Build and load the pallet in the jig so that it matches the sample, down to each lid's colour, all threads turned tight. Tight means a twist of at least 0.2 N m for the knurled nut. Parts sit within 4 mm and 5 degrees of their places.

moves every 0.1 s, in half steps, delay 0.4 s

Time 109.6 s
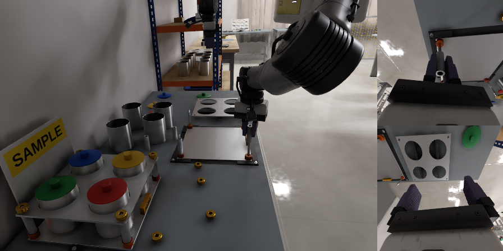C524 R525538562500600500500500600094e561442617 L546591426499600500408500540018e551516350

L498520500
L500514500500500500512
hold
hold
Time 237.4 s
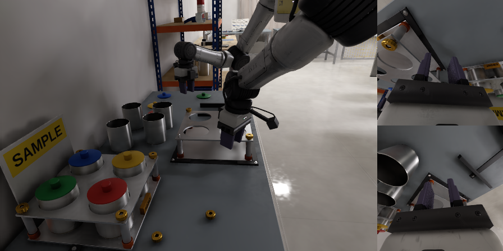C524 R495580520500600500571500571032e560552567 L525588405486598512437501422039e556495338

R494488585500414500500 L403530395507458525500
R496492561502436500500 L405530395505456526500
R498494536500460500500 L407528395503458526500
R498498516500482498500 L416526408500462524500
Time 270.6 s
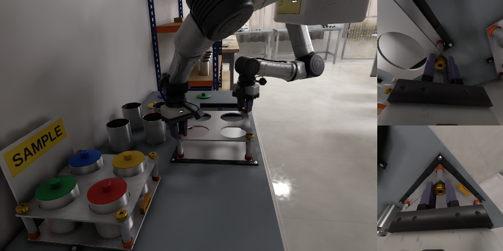C524 R555594485500600500571500430023e629559518 L488593435500600500417500445023e516496378

R500500500500496500500 L500500500500496500500
R500500500500462500500e495504509 L500500500500466500500
R500500500500416500500 L500500500500430500500
R500500500500390500500 L500500500500406500500e507512493
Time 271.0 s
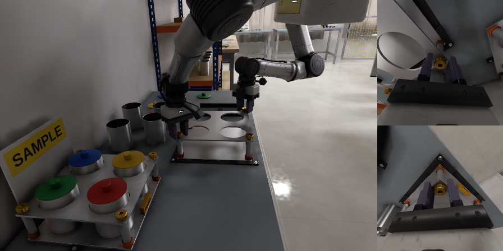C524 R555594485500600500571500430032e629559518 L488593435500600500417500445032e516496378

R498500502500382500500 L500502502500400500500
R498500502500382500500 L498500502500400500500
R500500500500380498500e424516586 L500500498500400500500
R502500500500382498500 L500500498500400500500
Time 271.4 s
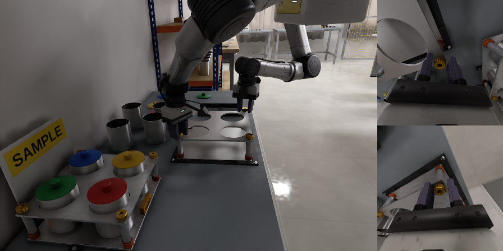C524 R555594485500600500596500472032e625562526 L488593434500600500447500415032e517497377

R500500500500382500500e402504584 L500500500500400500500
R500500500500382500500 L500500500498400500500e508514495
R498500502500382498500 L500500502500400500500
R500500500500382498500 L498500502500400500500
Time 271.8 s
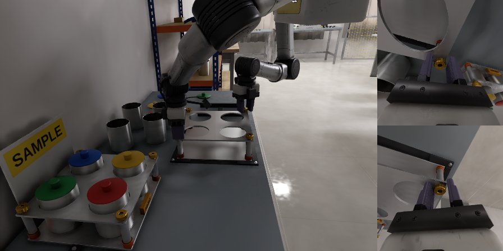C524 R555594485500600500584500554032e610565543 L488593435500600501516501401032e520501375

R502500500500382498500e408478547 L502502498500400500500
R500500500500382498500 L502500498500400500500
R498500500500382498500 L498500500500400500500e510514495
R500500498500382498500 L500500500500400500500
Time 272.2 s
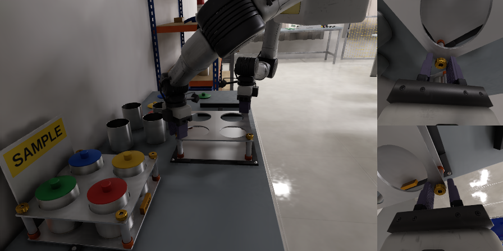C524 R555594485500600500526500597032e595564554 L488593435500600500571500429032e521504374

R500500500500382500500 L500500502500400500500
R498500500500382500500 L502500500500400500500
R500500500500382498500 L500500500500400500500e512516497
R500498500500382498500 L500500500500398500500
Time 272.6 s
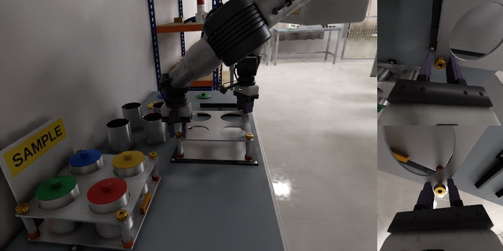C524 R555594485500600500444500583032e576559563 L488593435500600500600500493032e524507373

R500498500500382498500 L498500500500398500500
R500500500500382500500 L500502500500400500500
R500500498500380500500 L500500500500400500500e512516497
R500500498500382500500 L500500498500400500500
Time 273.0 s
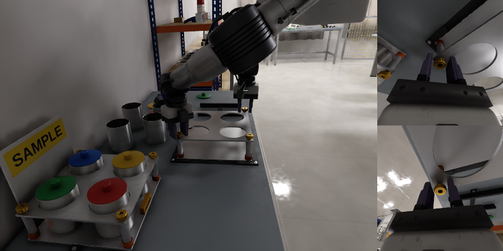C524 R555594485500600500400500502032e556550566 L488593435500600500573500568032e527512372

R498498500500382498500e440456488 L500500500500400500500
R500500502500382498500 L502500500500400500500
R500500500500382498500 L500500500500400500500
R500500498500382500500 L500500500500400500500e514520501
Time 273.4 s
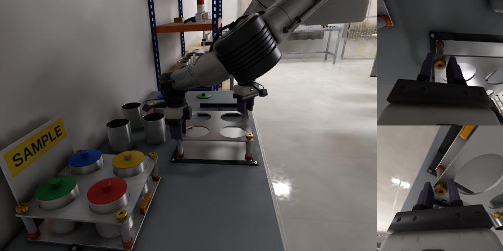C524 R555594485499600500433500426032e541541565 L488593435500600500510500599032e529516372

R500498498500382500500 L500500500500400500500
R500498500500382500500 L500500500500400500500
R500500502500382500500 L500500500500400502500e516520502
R500500500502382500500 L500500500500400502500
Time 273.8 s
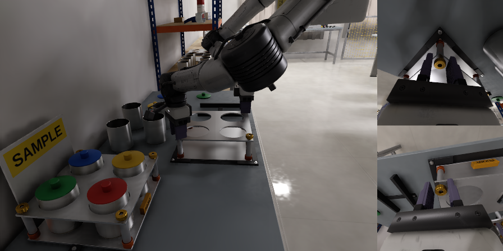C524 R555594485500600500500500400032e532534562 L488593435500600500450500587032e532520372

R498500498502384500487 L500500500500402500486
R500500500500420498500 L500502500500432500500
R500498502500466498500 L500500502500470500500
hold
